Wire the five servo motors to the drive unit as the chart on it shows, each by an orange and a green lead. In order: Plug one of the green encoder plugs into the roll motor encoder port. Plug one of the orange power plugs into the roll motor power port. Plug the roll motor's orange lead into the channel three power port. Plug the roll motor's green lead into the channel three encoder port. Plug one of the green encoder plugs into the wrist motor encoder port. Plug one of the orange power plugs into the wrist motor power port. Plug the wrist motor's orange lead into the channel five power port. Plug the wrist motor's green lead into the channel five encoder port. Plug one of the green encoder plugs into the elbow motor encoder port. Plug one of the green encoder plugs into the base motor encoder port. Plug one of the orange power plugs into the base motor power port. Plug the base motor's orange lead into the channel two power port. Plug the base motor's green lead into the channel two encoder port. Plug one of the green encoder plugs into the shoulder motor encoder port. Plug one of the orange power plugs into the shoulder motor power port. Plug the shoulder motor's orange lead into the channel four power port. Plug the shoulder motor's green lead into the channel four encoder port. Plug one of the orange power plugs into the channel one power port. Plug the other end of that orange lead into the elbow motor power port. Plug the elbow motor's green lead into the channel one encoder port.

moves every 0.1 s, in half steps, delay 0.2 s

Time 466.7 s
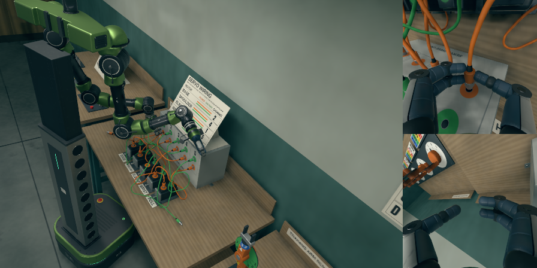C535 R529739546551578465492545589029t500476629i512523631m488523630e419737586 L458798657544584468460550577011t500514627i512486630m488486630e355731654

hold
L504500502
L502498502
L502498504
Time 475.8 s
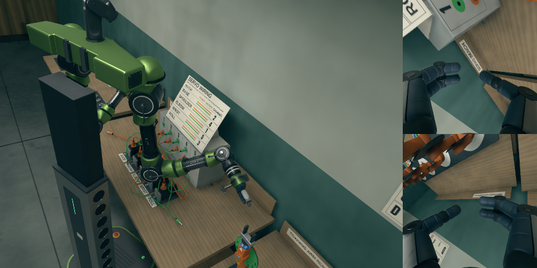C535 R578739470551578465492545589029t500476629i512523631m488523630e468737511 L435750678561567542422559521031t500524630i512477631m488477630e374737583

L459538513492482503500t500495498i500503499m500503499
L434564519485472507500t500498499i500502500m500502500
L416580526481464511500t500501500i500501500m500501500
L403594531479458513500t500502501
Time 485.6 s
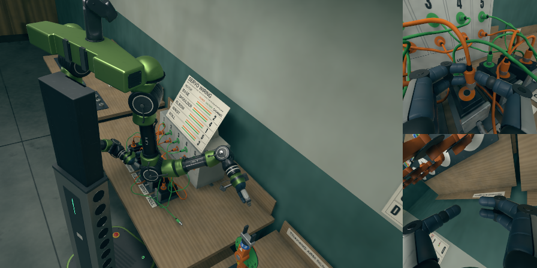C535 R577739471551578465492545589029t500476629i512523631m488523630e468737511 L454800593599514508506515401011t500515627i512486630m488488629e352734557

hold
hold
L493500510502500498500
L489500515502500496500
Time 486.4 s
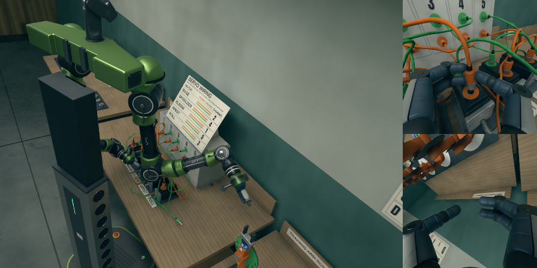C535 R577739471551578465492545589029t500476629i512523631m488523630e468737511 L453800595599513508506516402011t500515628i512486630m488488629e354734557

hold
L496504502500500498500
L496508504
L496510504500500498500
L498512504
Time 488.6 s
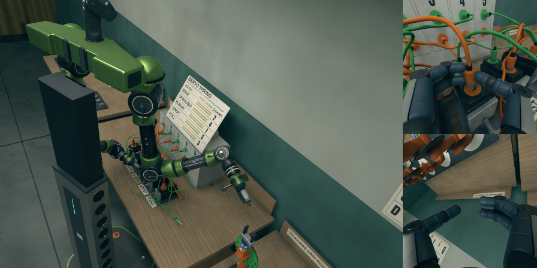C535 R577739471551578465492545589029t500476629i512523631m488523630e468737511 L452802595599511509507517402011t500515627i512486630m488488629e356735559

L496498500
L500496500
L502498500t500483489i500515492m500514493
L502502502t500486492i500513494m500511495
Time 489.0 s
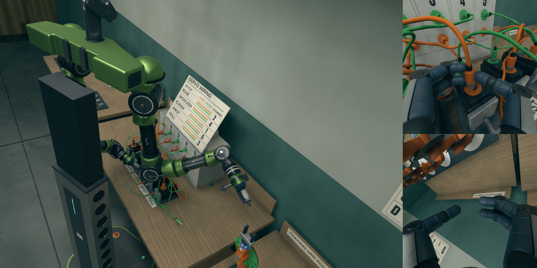C535 R577739471551578465492545589029t500476629i512523631m488523630e468737511 L452802596599512508506516402011t500515627i512486630m488488629e356735559

L500506500t500487492i500512494m500510495
L498506500
L498506500t500486491i500513493m500511494
L496506498t500484490i500515492m500513493
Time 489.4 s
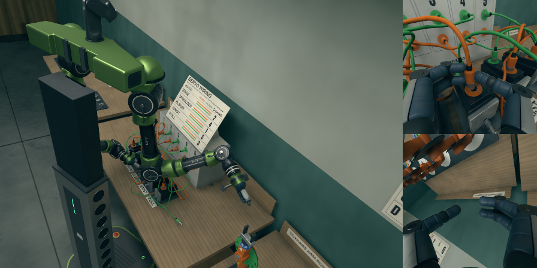C535 R577739471551578465492545589029t500476629i512523631m488523630e468737511 L453802596599511508507516402011t500515627i512486630m488488630e356735559

L498504498t500482488i500516491m500514492
L498502498t500481487i500517490m500515491
L498502496
L498500496
L496498494
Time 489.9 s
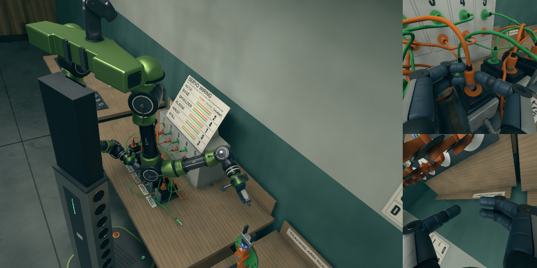C535 R577739471551578465492545589029t500476629i512523631m488523630e468737511 L453802596599511509507517402011t500514627i512486630m488488630e356735559

hold
L494498496t500483488i500516491m500514492
L494496498t500486491i500513493m500511494
L494500500t500487492i500512494m500511495
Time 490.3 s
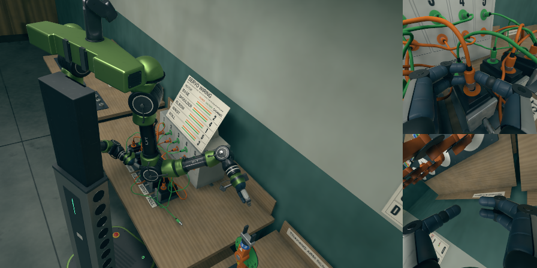C535 R577739471551578465492545589029t500476629i512523631m488523630e468737511 L453802595599512508506516402010t500514627i512486630m488488630e356735559

L496502500
L498504500
L498506500
L498506500t500486491i500513493m500512493
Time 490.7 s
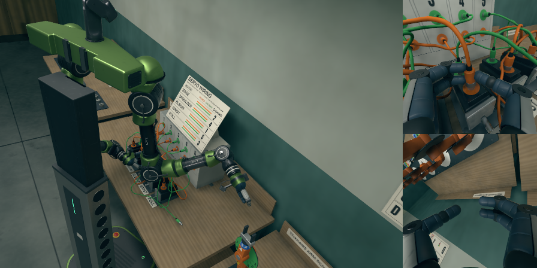C535 R577739471551578465492545589029t500476629i512523631m488523630e468737511 L452802595599511508506516402011t500515628i512486630m488488630e356735558

L498506500t500487492i500512494m500511494
L498506500t500485490i500514492m500512493
L498506500500500498500t500483489i500516492m500514492
L498506500500502494500t500481487i500517490m500515491
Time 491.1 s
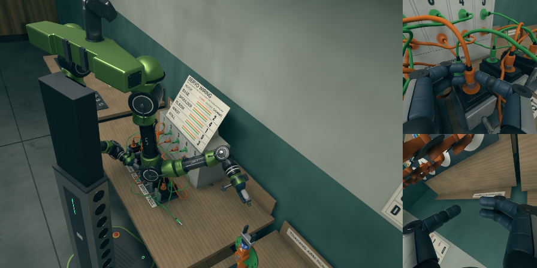C535 R577739471551578465492545589029t500476629i512523631m488523630e468737511 L452803595599511508506516402011t500515628i512486630m488488630e356735559

L498506500500502494500
L498506500501502492500
L498508500498502494500
L498508500498502494500
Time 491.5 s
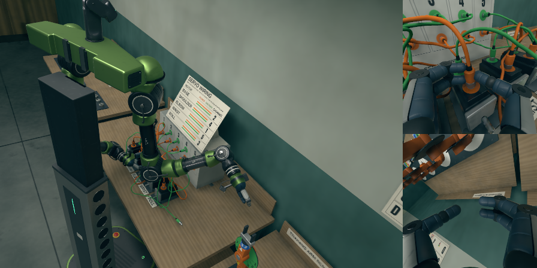C535 R577739471551578465492545589029t500476629i512523631m488523630e468737511 L452804595599509508506516402010t500514627i512486630m488488630e357735560

L498508500498502494500
L498510500
L498510500500500496500
hold
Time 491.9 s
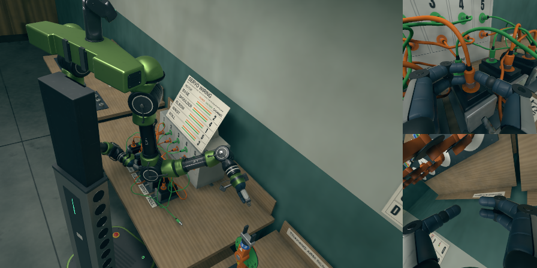C535 R577739471551578465492545589029t500476629i512523631m488523630e468737511 L452804595600505507506516401010t500514627i512486630m488488630e359736562

L500510500500502498500
L498510500
L498510500498502498500
hold
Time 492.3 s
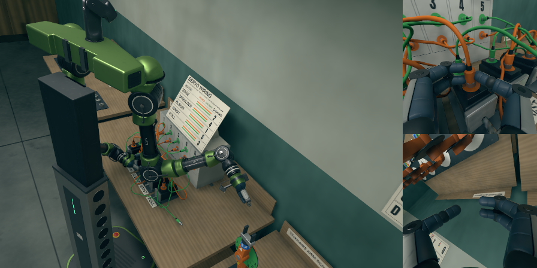C535 R577739471551578465492545589029t500476629i512523631m488523630e468737511 L452805595600503507506516401010t500514627i512486630m488488630e360736563

L498510498
hold
L500500500
hold
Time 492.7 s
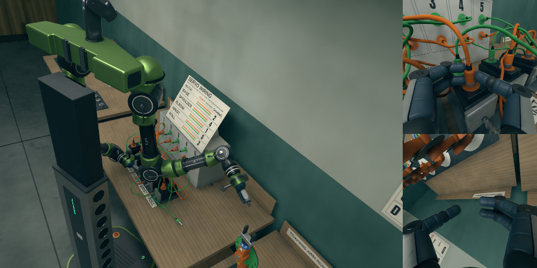C535 R577739471551578465492545589029t500476629i512523631m488523630e468737511 L452805595600502506505515401010t500514627i512486630m488488630e361736564

hold
hold
hold
L498500502
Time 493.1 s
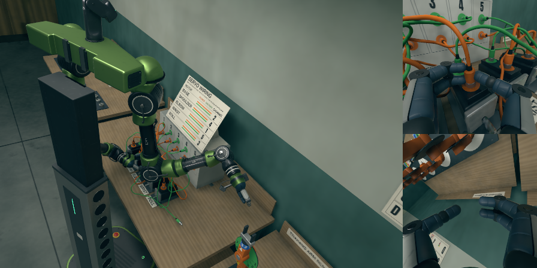C535 R577739471551578465492545589029t500476629i512523631m488523630e468737511 L452805595600503506505515401010t500514627i512486630m488488630e360736564

L498498502
L498496500
L498494500
Lt500483489i500515492m500514493
Lt500482487i500517490m500515491
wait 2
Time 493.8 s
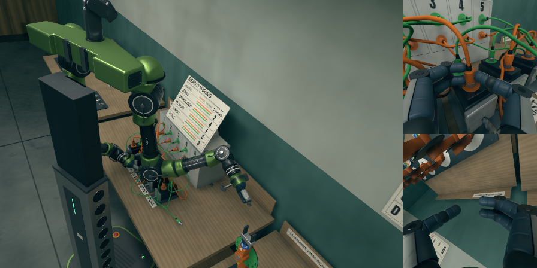C535 R577739471551578465492545589029t500476629i512523631m488523630e468737511 L452805595600503506505515401010t500514627i512486630m488488630e360736563

L498498500t500484489i500515492m500513493
Lt500493495i500506496m500504497
Lt500505500i500495499m500493500
L494498500t500509502i500491500m500489501
L470494498t500510502i500490500m500488501
L444488496t500508502i500491500m500491501
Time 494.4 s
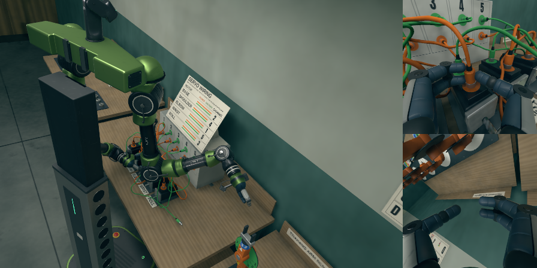C535 R577739471551578465492545589029t500476629i512523631m488523630e468737511 L452804595600502506505515401015t500517627i512484630m488486629e360736564

L440460496t500503501m500497501
L454428497i500496500
L470404496t500499500i500501500m500501500
L480392499i500502501
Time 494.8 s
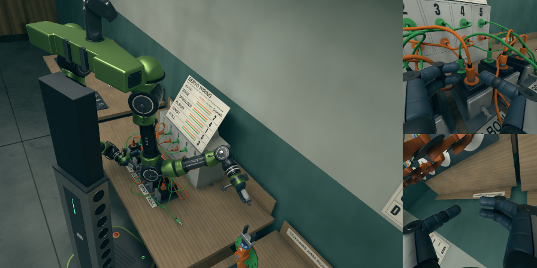C535 R577739471551578465492545589029t500476629i512523631m488523630e468737511 L444800595600502506505515401033t500525629i512475630m488476631e360735557

L486388499
L494386500504500500500
L528392502516506505500i500501500
L562398509533512510500
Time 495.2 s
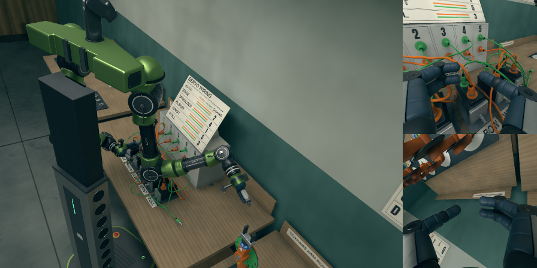C535 R577739471551578465492545589029t500476629i512523631m488523630e468737511 L441782594600503506505515401031t500525629i512476631m488477630e356731544

L556414532553516516500
L528430558567516517500
L502448580575514519500
L491458590577514522500
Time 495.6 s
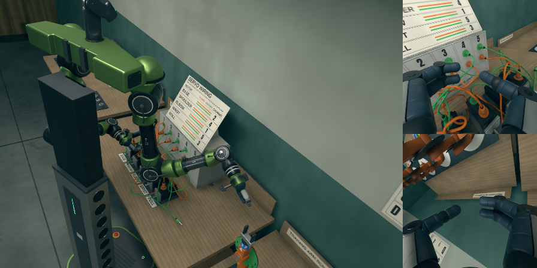C535 R577739471551578465492545589029t500476629i512523631m488523630e468737511 L449766597599510500496536407031t500524629i512477631m488477630e349729543

L487464591576512524500
L485466591576512526500
L483468593578510526500
L483468595578510526500
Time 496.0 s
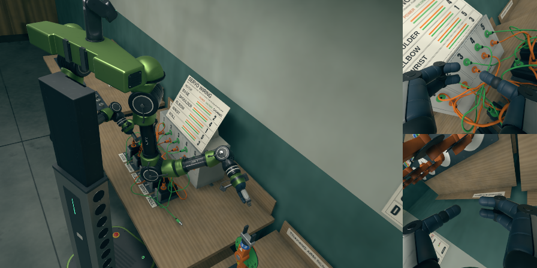C535 R577739471551578465492545589029t500476629i512523631m488523630e468737511 L448759612597524499482572433031t500524629i512477631m488477630e354732548

L483466593574510525500
L484464587570510525500
L487468573559508522500
L490476555545506519500
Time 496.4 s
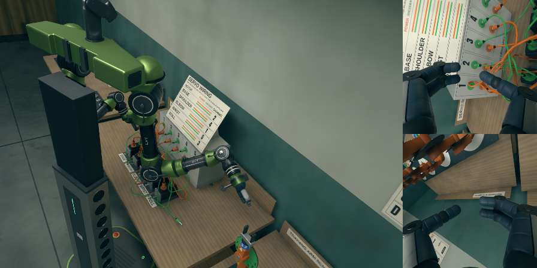C535 R577739471551578465492545589029t500476629i512523631m488523630e468737511 L445753629593537507466590473031t500524629i512477631m488477630e358734555

L492484533527502512500
hold
hold
hold
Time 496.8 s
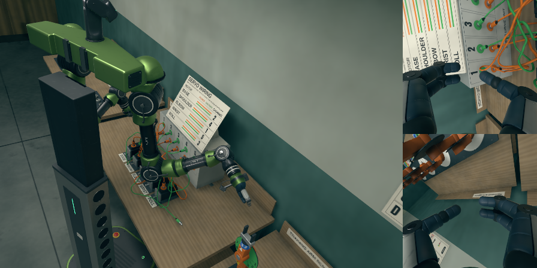C535 R577739471551578465492545589029t500476629i512523631m488523630e468737511 L443750638589544514456590497031t500524629i512477631m488477630e361736560

hold
B499503500
B495510500
L496500500 B489521500
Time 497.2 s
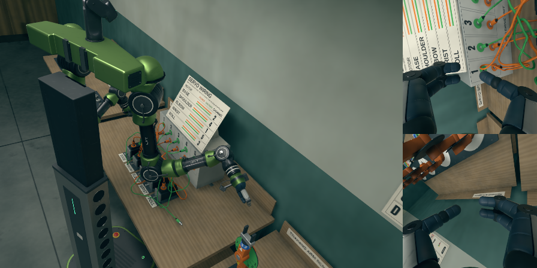C535 R577739471551578465492545589029t500476629i512523631m488523630e468737511 L443750638588544514456590497031t500524629i512477631m488477630e361736560

B483532500
B479542500
B476549500
B473553500
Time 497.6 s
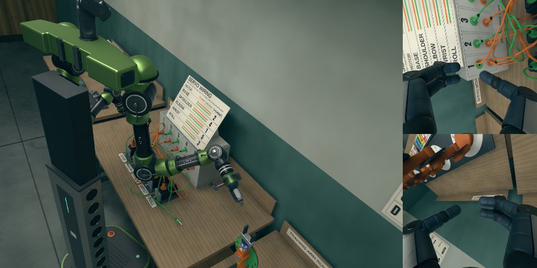C535 R567740472551579465492545589029t500476629i512523631m488523630e458737513 L433750640588545515455589497031t500524629i512477631m488477630e351736561

B471556500
B472556500
B473553500
B475548500
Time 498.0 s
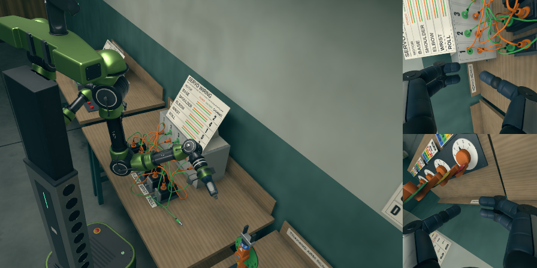C535 R538739477551578465492545589029t500476629i512523631m488523630e433737517 L404750644589544515456590497031t500524629i512477631m488477630e325736565

B479542500
B484534500
B488524500
B493513500
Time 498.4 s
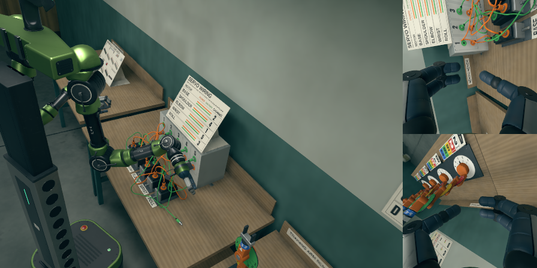C535 R515738480552578465492545589029t500476629i512523631m488523630e409737521 L381750648589544514456590497031t500524629i512477631m488477630e302736569

hold
hold
hold
hold
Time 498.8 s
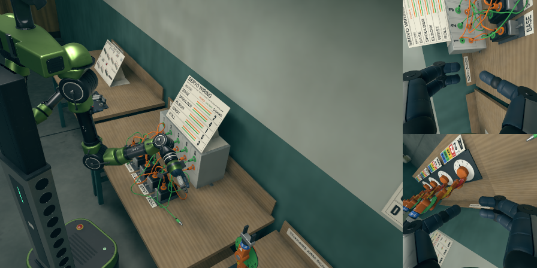C535 R510738481552578465492545589029t500476629i512523631m488523630e402737522 L376750649589544514456590497031t500524629i512477631m488477630e294736570

hold
hold
hold
hold
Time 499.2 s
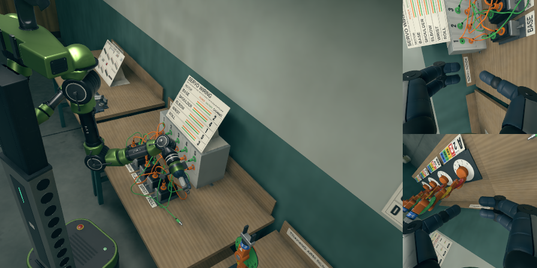C535 R511739481551578465492545589029t500476629i512523631m488523630e402737522 L377750649588544515456590497031t500524629i512477631m488477630e294736570

hold
R499528508510510501500
R495558518520520503500i500499500m500499500
R492596531530534506500
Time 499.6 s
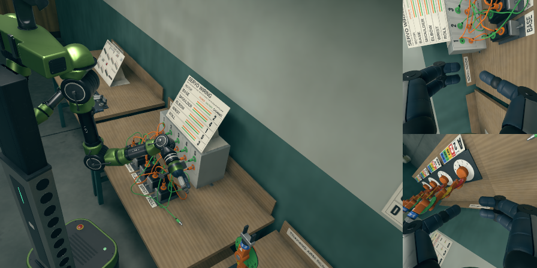C535 R511739481551578465492545589029t500476629i512523631m488523630e402737522 L377750649588544514456590497031t500524629i512477631m488477630e294736570

R489620541538544507500
R486640549543552509500
R486648555545556509500
R484652557545560511500
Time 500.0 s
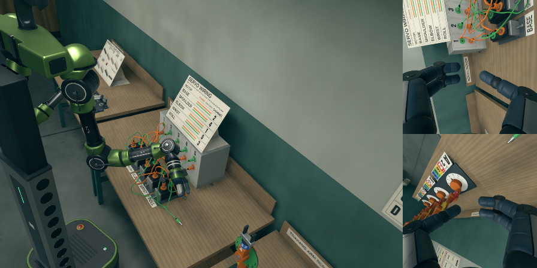C535 R510756487542586470510528595028t500476629i512522631m488522630e404737522 L377750649588544514456590497031t500524629i512477631m488477630e294736570

R482650559545562511500
R480646561543564513500
R478638561541562515500
R478622557531556518500
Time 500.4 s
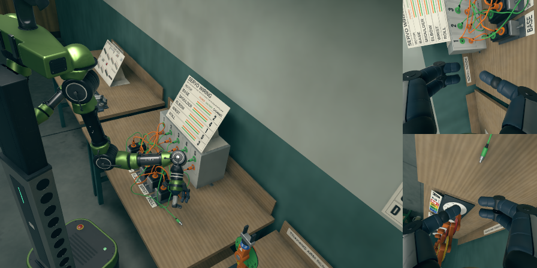C535 R507783498528594482543504590028t500476629i512522631m488522630e412736522 L377750649588544514456590497031t500524629i512477631m488477630e294736570

R479608547523546520500
R486602529513528515500
R491604513
R494596504
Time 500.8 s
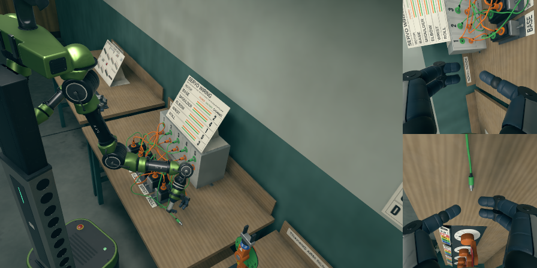C535 R504805507514599492570496572028t500476629i512522631m488522630e422733523 L377750649588544514456590497031t500524629i512477631m488477630e294736570

R496582500502502500500
R498550500
R496524500
hold
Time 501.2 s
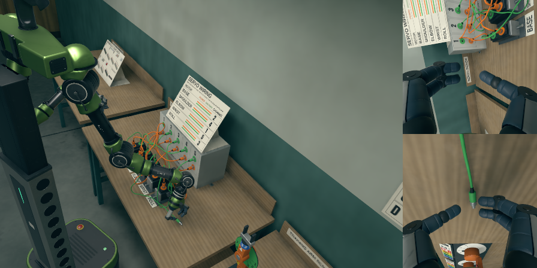C535 R503822508511599493572496569028t500476629i512522631m488522630e430730523 L377750649588544514456590497031t500524629i512477631m488477630e294736570

hold
hold
R504504504500496498500
R509512509500494498500
R509520509
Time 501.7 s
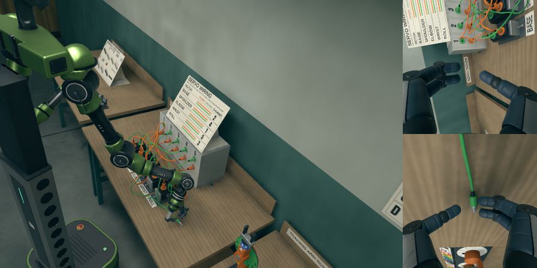C535 R503823508512599493572496569028t500476629i512522631m488522630e431730523 L377750649588544515456590497031t500524629i512477631m488477630e294736570

R506524504
R502526502
R498526500
R498518500
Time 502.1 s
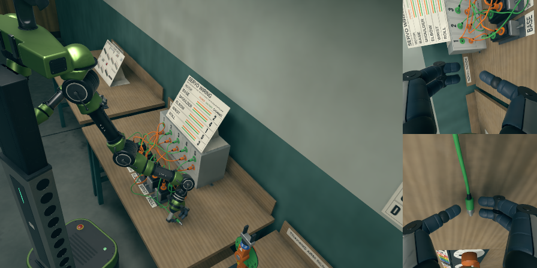C535 R504827509512599494571496571028t500476629i512522631m488522630e435728523 L377750649588544514456590497031t500524629i512477631m488477630e294736570

hold
Rt500500501
hold
Rt500500502
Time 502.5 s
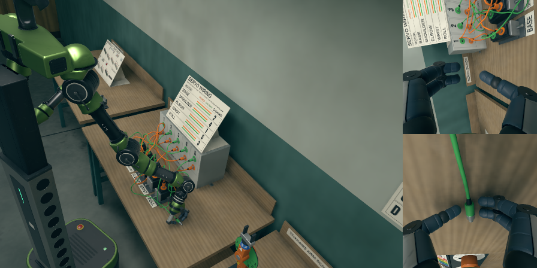C535 R505830509512599494571496571028t500477628i512522631m488522630e438726523 L377750649588544515456590497031t500524629i512477631m488477630e294736570

hold
Rt500504501i500495500m500495500
hold
Rt500504501i500495500m500495500
Rt500504501i500495500m500495500
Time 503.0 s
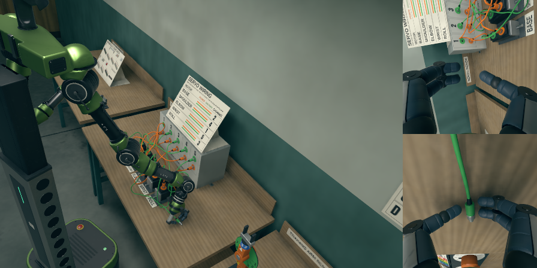C535 R504830509512599493571496571024t500479629i512520631m488520630e438726523 L377750649588544514456590497031t500524629i512477631m488477630e294736570

Rt500504501i500495500m500495500
Rt500504501i500495500m500495500
Rt500504501i500495500m500495500
Rt500499501i500499500m500499500
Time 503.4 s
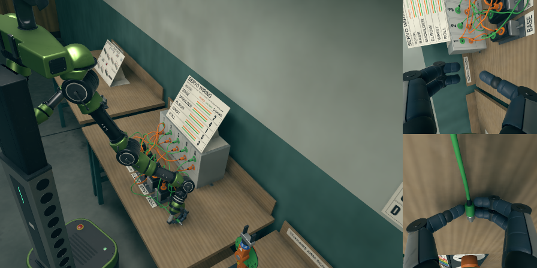C535 R504830509512599494571496571013t500484629i512514631m488515631e438726524 L377750649588544514456590497031t500524629i512477631m488477630e294736570

Rt500507496i500494497m500495497
Rt500514490i500489493m500489493
Rt500520485i500484490m500484490
Rt500517487i500485491m500485491
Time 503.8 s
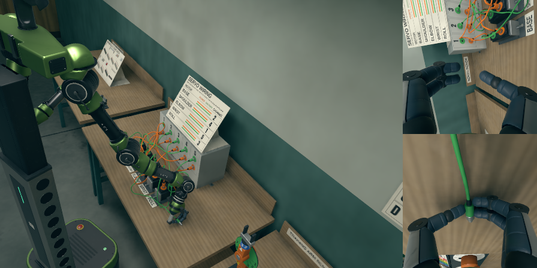C535 R505830510512599494571496571010t500486628i512512630m488513630e438726524 L377750649588544515456590497031t500524629i512477631m488477630e294736570

Rt500516489i500484491m500484491
hold
Rt500514492i500485492m500485492
Rt500511495i500488494m500488494
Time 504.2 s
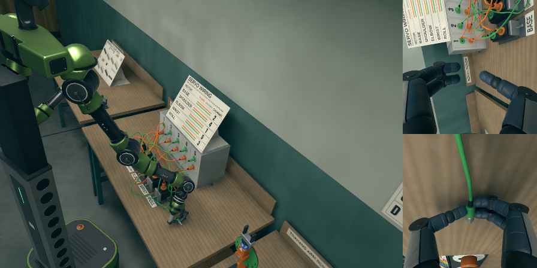C535 R505830510512599494571496571006t500488625i512512629m488512630e438726523 L377750649588544515456590497031t500524629i512477631m488477630e294736570

Rt500510496m500489494
Rt500512493i500487493m500487492
Rt500515491i500486492m500486491
Rt500517489i500484491m500485490
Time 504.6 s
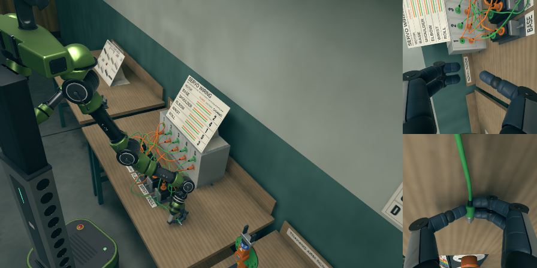C535 R505830510512599494571496571007t500487627i512512630m488512630e438726523 L377750649588544515456590497031t500524629i512477631m488477630e294736570

hold
Rt500516490
Rm500484490
hold
R498496500
R498478500
R498456500t500514491i500485491m500485491
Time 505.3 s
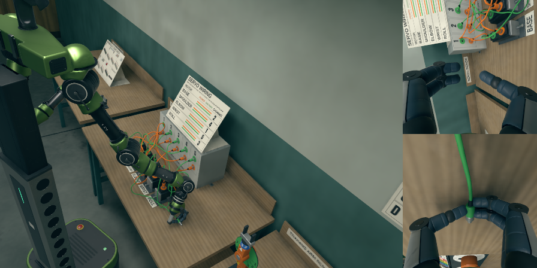C535 R505830510512599494571496571007t500488626i512512630m488512630e438726523 L377750649588544514456590497031t500524629i512477631m488477630e294736570

R498426500t500511494i500488493m500488493
R496404500
R496390500t500513493i500486492m500486492
R498386504500498500500t500515490i500485490m500485490
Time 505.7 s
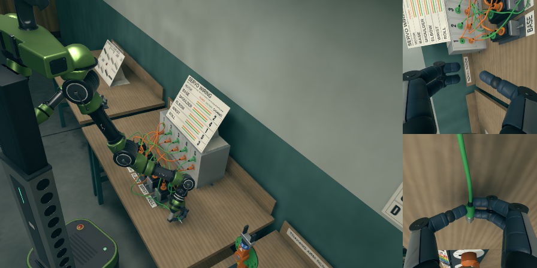C535 R505824510512599494571496571007t500488627i512512630m488512630e433729523 L377750649588544515456590497031t500524629i512477631m488477630e294736570

R510388523502488496500t500516490i500484490m500484490
R525392548507476488500
R535394575509464483500
R537394593510456479500
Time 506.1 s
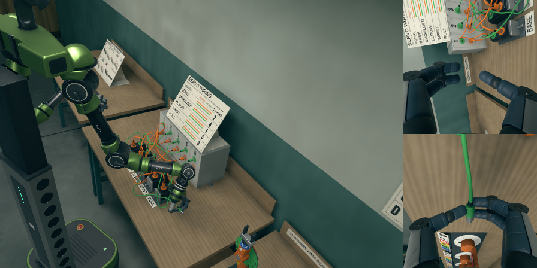C535 R505805511514599494569495572007t500488627i512512630m488512630e425732523 L377750649588544515456590497031t500524629i512477631m488477630e294736570

R530392604508454477500
R520392610506454476500
R508396615504454478500
R493404620503454482500
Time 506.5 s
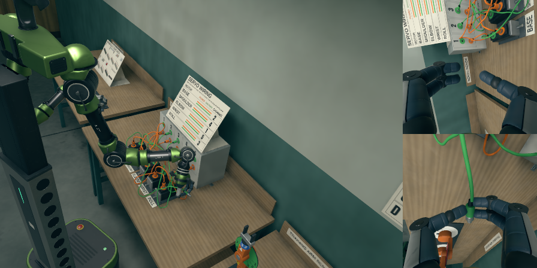C535 R512787526525597504549484586007t500488627i512512630m488512630e421733526 L377750649588544515456590497031t500524629i512477631m488477630e294736570

R479420629505454484500
R468436636505456488500
R456454641507456492500
R447468643506458494500
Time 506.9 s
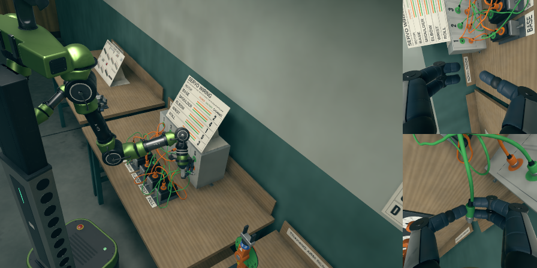C535 R512770547534593514522478595007t500488627i512512630m488512630e417734530 L377750649588544515456590497031t500524629i512477631m488477630e294736570

R438480642506458496500
R432488639506460498500
R424494637506460500500
R420498635506462502500
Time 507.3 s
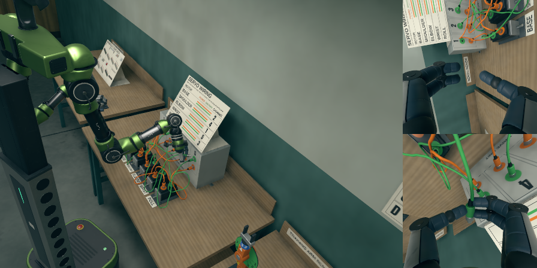C535 R504764572533591525496475597007t500488627i512512630m488512630e414735534 L377750649588544515456590497031t500524629i512477631m488477630e294736570

R416500630506462504500
R412500630504464504500
R410500628504466504500
R406498628504468504500
